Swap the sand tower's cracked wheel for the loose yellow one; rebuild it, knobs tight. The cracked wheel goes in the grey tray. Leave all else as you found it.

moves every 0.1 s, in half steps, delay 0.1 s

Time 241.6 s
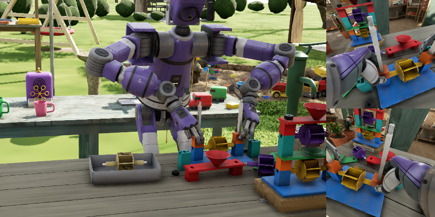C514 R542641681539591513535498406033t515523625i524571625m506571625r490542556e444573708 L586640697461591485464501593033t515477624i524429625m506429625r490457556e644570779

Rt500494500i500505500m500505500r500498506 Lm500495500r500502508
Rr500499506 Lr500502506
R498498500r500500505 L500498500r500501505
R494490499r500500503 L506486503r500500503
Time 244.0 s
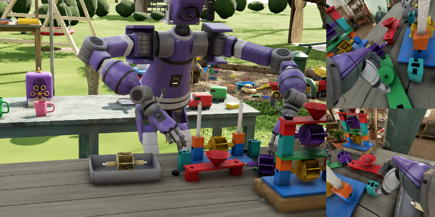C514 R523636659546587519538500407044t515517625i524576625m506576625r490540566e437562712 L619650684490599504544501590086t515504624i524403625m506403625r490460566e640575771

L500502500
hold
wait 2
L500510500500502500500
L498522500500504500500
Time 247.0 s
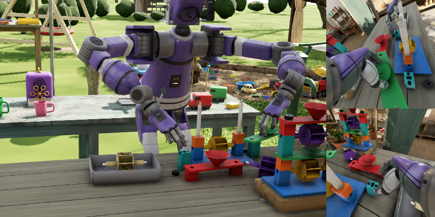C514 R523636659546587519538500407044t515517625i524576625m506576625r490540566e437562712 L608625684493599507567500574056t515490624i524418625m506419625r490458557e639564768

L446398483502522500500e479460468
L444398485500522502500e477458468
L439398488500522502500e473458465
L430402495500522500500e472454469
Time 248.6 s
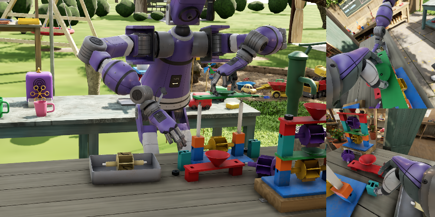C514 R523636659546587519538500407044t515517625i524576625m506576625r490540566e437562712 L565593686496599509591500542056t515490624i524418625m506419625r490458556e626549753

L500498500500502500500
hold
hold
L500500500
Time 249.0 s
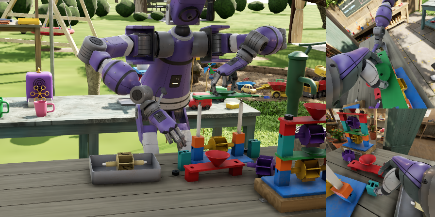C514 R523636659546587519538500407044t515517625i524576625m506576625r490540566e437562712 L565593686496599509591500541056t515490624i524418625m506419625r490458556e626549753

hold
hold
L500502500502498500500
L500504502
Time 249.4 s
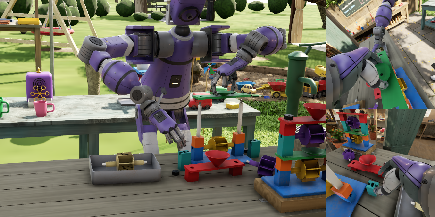C514 R523636659546587519538500407044t515517625i524576625m506576625r490540566e437562712 L565593686496599510591500541056t515490624i524418625m506419625r490458556e626549753

L500506502502498502500
L500506502502498502500
L500506500504498503500
L500504500504498501500
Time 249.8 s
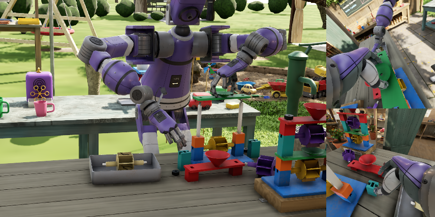C514 R523636659546587519538500407044t515517625i524576625m506576625r490540566e437562712 L565594686494599511590501543056t515490624i524418625m506419625r490458556e626550753

L500504500504498501500
L500504502
L500504502504498503500
L500504500
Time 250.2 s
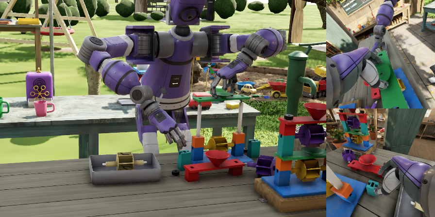C514 R523636659546587519538500407044t515517625i524576625m506576625r490540566e437562712 L565595687493599514590500544056t515490624i524418625m506419625r490458556e626551753

L500506500504498503500
L498508502
L498508502502498500500
L500510500502498500500
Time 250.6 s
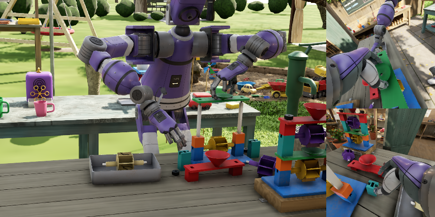C514 R523636659546587519538500407044t515517625i524576625m506576625r490540566e437562712 L564597687492598515589500545056t515490624i524418625m506419625r490458556e626552752

L500510500
L500512500
L500510500
L500512500
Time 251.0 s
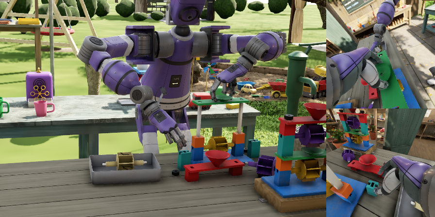C514 R523636659546587519538500407044t515517625i524576625m506576625r490540566e437562712 L564599687492598516589500545056t515490624i524418625m506419625r490458556e626553752

L500510500
L500512500e500498500
L500510500
L500510500
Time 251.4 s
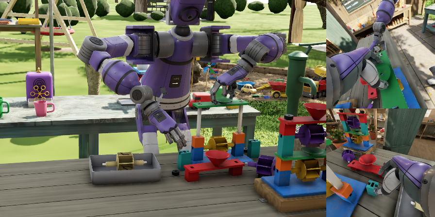C514 R523636659546587519538500407044t515517625i524576625m506576625r490540566e437562712 L565601687491598516589500545056t515490624i524418625m506419625r490458556e626553752

L500508500
hold
hold
hold
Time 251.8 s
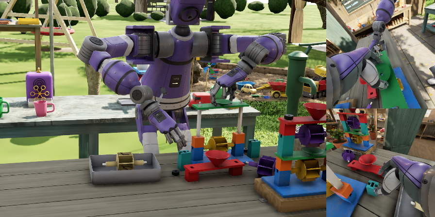C514 R523636659546587519538500407044t515517625i524576625m506576625r490540566e437562712 L565603687491598516589500545056t515490624i524418625m506419625r490458556e626554752

L500514500
L500530500
L500548500t503478498m499509499r500499499
L500556500
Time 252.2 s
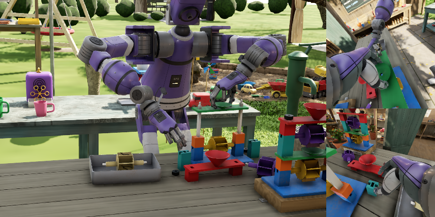C514 R523636659546587519538500407044t515517625i524576625m506576625r490540566e437562712 L565608687491598516589500545056t515490624i524418625m506419625r490457556e626557752

L500564500
L500562500e498526498
L500562500e498524500
L500560500e496528497
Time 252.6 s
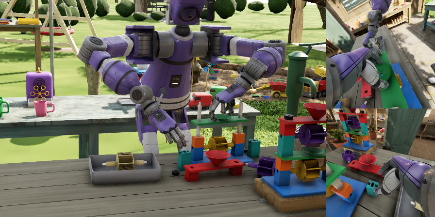C514 R523636659546587519538500407044t515517625i524576625m506576625r490540566e437562712 L565621687491598516589500545056t515490624i524418625m506419625r490457555e626563751

L500552500500502500500e495528495
L500544500e495522495
L498528500
L500518500t501483498i500509499m500506499
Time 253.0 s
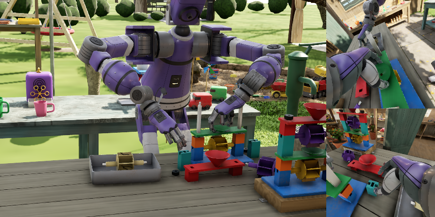C514 R523636659546587519538500407044t515517625i524576625m506576625r490540566e437562712 L564630687491598516590500544056t516490624i524418625m505419625r490457555e625568751

Lt500494500i500503500m500502500
Lt500501500i500499500m500499500
L500500500t500501500i500498500m500499500
Lt500502500i500498500m500498500
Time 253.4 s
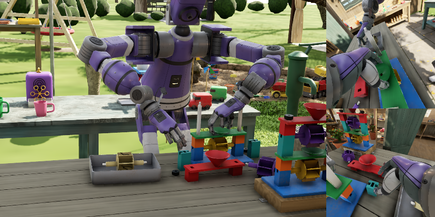C514 R523636659546587519538500407044t515517625i524576625m506576625r490540566e437562712 L564631687491598516590501544059t516492624i524417625m505418625r490457555e625568751

Lt500502500i500498500m500497500
Lt500505500i500495500m500493500r500501502
Lt499510500i500490500m501485500r500501505
Lt499510500i500489500m501482500r500501505
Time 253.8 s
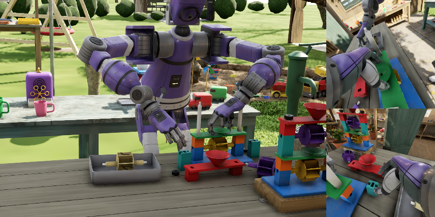C514 R523636659546587519538500407044t515517625i524576625m506576625r490540566e437562712 L564631687491598516590501544072t516498625i524411625m506411625r490458558e625568751

Li500492500m501485500r500501505
Lt500502500m501491499r500501505
R500502500 L500498500m500501500r500501505
R498508500 L500486498m500506500r500501503
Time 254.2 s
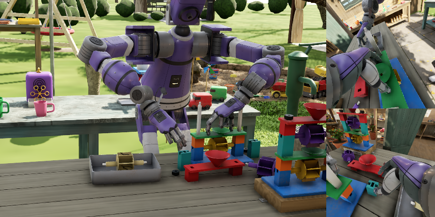C514 R523636659546587519538500407044t515517625i524576625m506576625r490540566e437562712 L564631687492598516590500544089t515504624i524403625m507396625r490459564e625568751

R496516499 L503470494500498500500t500498500i500503500m500504501
R498520500 L510452487500490502500t500492500i500508500m500507501
R502518502 L517440480501480504500t500489500i500512500m500511500
R504508501 L533436473503472509500t500489500i500512500m500512500
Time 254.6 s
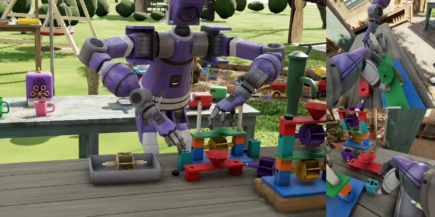C514 R522640659546587519538500408044t515517625i524576625m506576625r490540566e437564711 L566623684489598516586501550073t515497625i524411625m507406626r490460566e626564752

L547440471503466509500t500489500i500512500m500512500e519470519
L562452479503462509500t500490500i500505500m500512500e528474529
L566466492505460509500t500497500i500505500m500505500e534478540
L570482507505460509500t500498500m500505500
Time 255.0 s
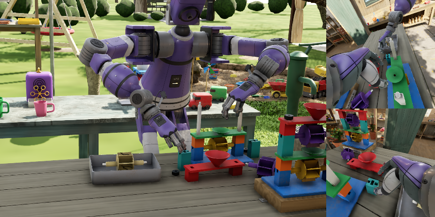C514 R523640659546587519538500407044t515517625i524576625m506576625r490540566e438564711 L577612680479597514570505571050t515485625i524421626m507420625r490460566e632559758

L569488515503462509500t500502500i500501500m500501500
L567496523502462510500t500495499i499502499m500504499
L566504529504462511500t500498500i500501500m500502500
L562512534505462509500t500496500i500503500m500503500e536492568
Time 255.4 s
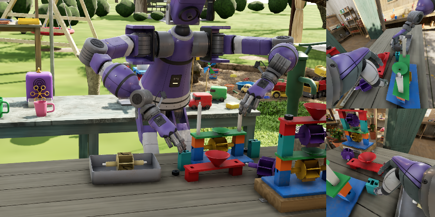C514 R523640659546587519538500407044t515517625i524576625m506576625r490540566e438564711 L591611684469595509548507588044t515483624i523424625m507424625r490460566e640559770

L557516537503462509500t500489499i500506500m500506499r500500498
L551520538503464509500t499500500i500499500m500499500r500500501
L548528542505464509500t500503500m500498500r500500501
L544532541505462509500
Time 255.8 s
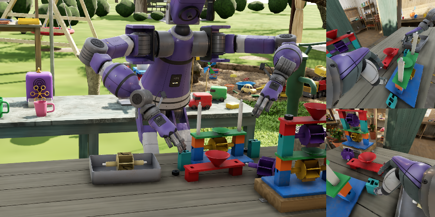C514 R523640659546587519538500407044t515517625i524576625m506576625r490540566e438564711 L601615692462592502522507597041t515481624i524425625m507425625r490460566e646558784

L540536543505460509500i500499500
L534542542505462509500
L526550539505462509500
L519560535505462509500
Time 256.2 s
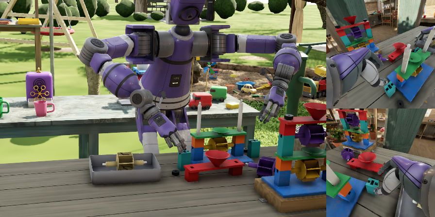C514 R523640659546587519538500407044t515517625i524576625m506576625r490540566e438564711 L609624700456590493494504600044t515483624i524424625m507424625r490460566e649560796

L511562530503462509500
L503558521503466509500
L496550514503472507500
L493538505503478505500
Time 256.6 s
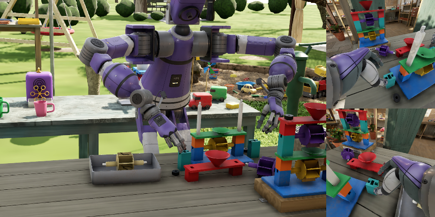C514 R523640659546587519538500407044t515517625i524576625m506576625r490540566e438564711 L609636705454587485470501596044t515483624i524424625m507424625r490460566e649565800

L496524501501484504500
L496514499500490502500
L496508499500494502500
hold
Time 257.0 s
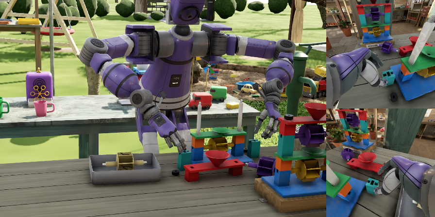C514 R523640659546587519538500407044t515517625i524576625m506576625r490540566e438564711 L608639705453586481462500593044t515483624i524424625m507424625r490460566e649568800

L498502500500498500500
hold
hold
hold
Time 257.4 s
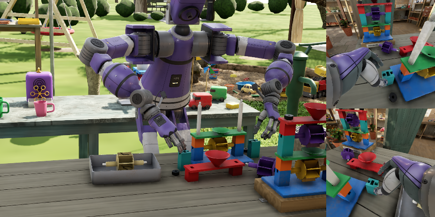C514 R523640659546587519538500407044t515517625i524576625m506576625r490540566e438564711 L608640705454586481462500592044t515483624i524424625m507424625r490460566e649569800

R505510505 L497510495500502500500e500500490
R511522508 L493522493e497506479
R517534509 L485536492500504500500
R521538507 L479540491
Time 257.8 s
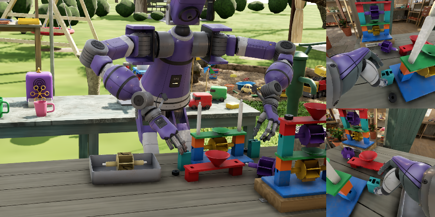C514 R525644660546587519538500408044t515517625i524576625m506576625r490540566e439567710 L607644704453586481463500593044t515483624i524424625m507424625r490460566e649570797

R519536509 L481538493
R515528506t500503500i500497500m500497500 L485528494t500497500i500503500m500502500
R510520504t500505500i500495500m500495500 L490520496t500495500i500505500m500505500
R506512503t500505500i500495500m500495500 L494512497t500495500i500505500
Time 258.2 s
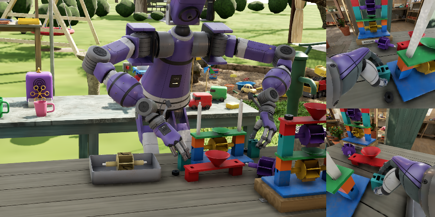C514 R528650662546587519538500408039t515520625i524574625m506574625r490540566e441572710 L603650703453586482464500593039t515480624i524426625m506426625r490460566e648575794

R504506501t500505500i500495500m500495500 L496506499t500495500i500505500m500505500
R502502500t500504500i500495500m500495500 Lt500496500i500505500m500504500
Rt500505500i500495500m500495500 Lt500496500i500505500m500504500
Rt500505500i500495500m500495500 Lt500496500i500505500m500504500
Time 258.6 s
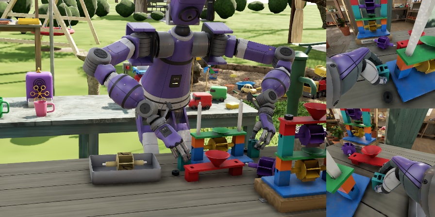C514 R529651662546587519538500407028t515524625i524568626m506568625r490540566e441573710 L603651702453586482464500593029t515476624i524432625m506432625r490460566e647575793

Rt500501500i500499500m500499500 Lt500501500i500501500m500505500
Rt500509498i499496499m500496499r500500499 Lt500496499i500502499m500501499
Rt501517495i499492498m500493497r500500497 Lt501487497i499505498m500504498r500500498
Rt502523493i498489497m500490496 Lt501478494i499509497m499506497r500500497
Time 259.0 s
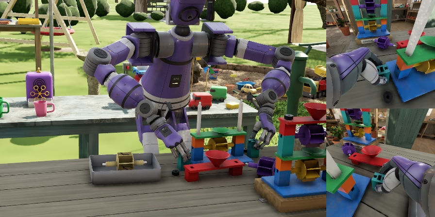C514 R529651662546587519538500408026t515526625i524567626m506567626r490540565e441573710 L603651702453586482464500593026t515475624i524434625m507433625r490460566e647575793

R500498500t502521494r500500497 L500498500t502478494i498510498m499509497r500500497
R500486500t502522493i498488496m499488495r500500497 L500488500i498511497r500500497
R500470500 L500470500m500510497r500500497
R500444502r500500497 L500444500r500500497
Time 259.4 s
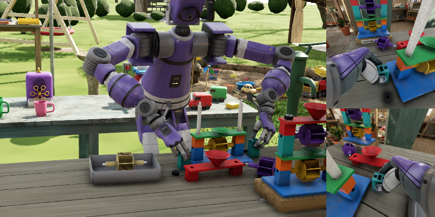C514 R529648662546587519538500407024t515527624i523566625m506566625r490540561e441572710 L603648702453586482464500593025t515473624i523434625m506433625r490460562e648574794

R500422502 L502422500i499511497r500500497e506452511
R503400505m500489496r500501497e483440507 L502402500
R503392507 L502392498r500499497
R507386507 L502388500
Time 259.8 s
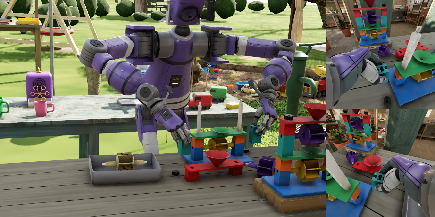C514 R529629662546587518538499407024t515527624i523566625m506566625r490541558e437561712 L603629702453586481463500593025t515473624i523434625m506434625r490459558e649564798

R505390509r500501498 L500390500
R507390509 L498390498r500499499
R508388511e492456513 L494386497e501480508
R513390518502502500500e496454510 L488388496e496464501
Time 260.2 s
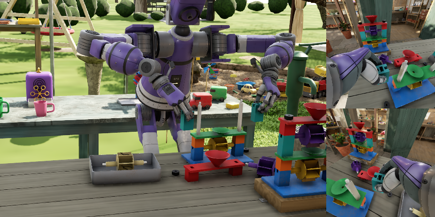C514 R530606664546587518538500407024t515527624i523566625m507566625r490542556e434553715 L603606702453586481463500593025t515473624i523434625m506434625r490458556e649558802

R518396525e501458508 L481396495e495454491
R527402537e503460507 L463400488
R533428548500500500500e508466503 L449426488
R538452553e514472498 L439450486
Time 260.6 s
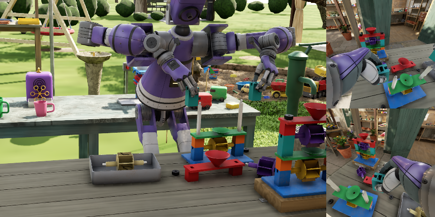C514 R535587672546587518537500407024t515527624i523566625m507566625r490542556e434545716 L596587700453587482464500593025t515473624i523434625m506434625r490458556e648549798

R537482550e515478496 L439480486
R528508539e511494494 L453506489
R520516527e509502493 L467516491
R510520516e505506495 L483520495
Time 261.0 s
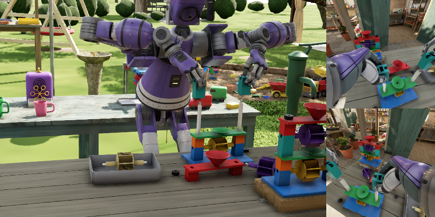C514 R541586680546587518536500407024t515527624i523566625m507566625r490542556e437542715 L586586698453587482463500593025t515473624i523434625m506434625r490458556e646546790

R505516507 L492516499
L498510500
R500504500
hold
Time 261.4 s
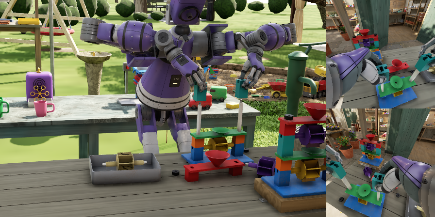C514 R542588681546587518537500407024t515527624i523566625m507566625r490542556e437543714 L585588698453586482464500593025t515473624i523434625m506434625r490458556e646546789

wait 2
R500502500 L502502500
R502506498500502500500 L502506498
R502510498 L502510498500498498500
R502512498 L500510498
R500512500 L500512500
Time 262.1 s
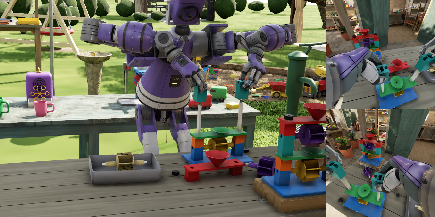C514 R542590681546587518536500407024t515527624i523566625m507566625r490542556e437544714 L585589697454587481463500593025t515473624i523434625m506434625r490458556e646547789

R500512500 L500512500
R500512500 L500512500
R500512500 L500512500
R500510500 L500512500
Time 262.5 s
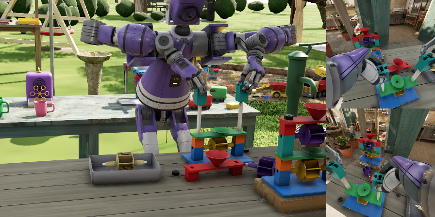C514 R542592681546587518536500407024t515527624i523566625m507566625r490542556e438545714 L585592697454587481463500593025t515473624i523434625m506434625r490458556e646548788

R500510500 L500512500
R500512500 L500510500
R500512500 L500510500
R500508500 L500508500
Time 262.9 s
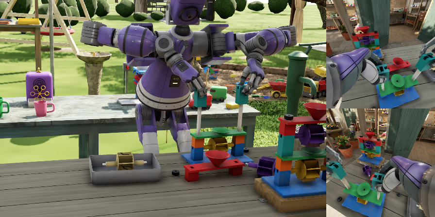C514 R542595681547587518536500407024t515527624i523566625m507566625r490542556e438546713 L585594697454587481463500593025t515473624i523434625m506434625r490458556e646549788

R500504500
hold
L500500500
Ri499489497m499489496r500501500
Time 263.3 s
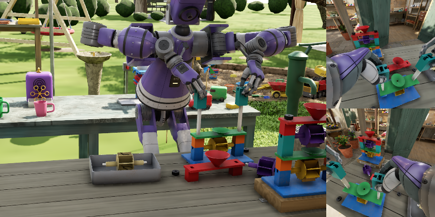C514 R542595681547587518536500407024t515527624i523566625m507566625r490542556e438546713 L585595697454587481463500593025t515473624i523434625m506434625r490458556e646549788

R498506500 L500508500
R498518500 L500520500
R500536500 L500536500
R500550500500502498500e503518494 L500550500
R500556500 L500556500498500502500
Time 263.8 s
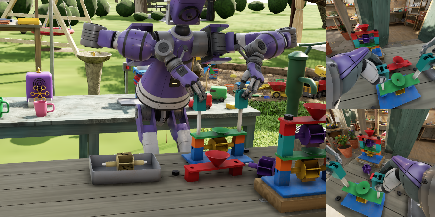C514 R542600681547587518536500407024t515527624i524566625m506566625r490543556e438549712 L585600697454587481463500593025t515473624i523434625m506434625r490458556e646552787

R500560502 L500562502e501524492
R500558500 L500560500
R500558500 L500558500
R500554500 L500554500
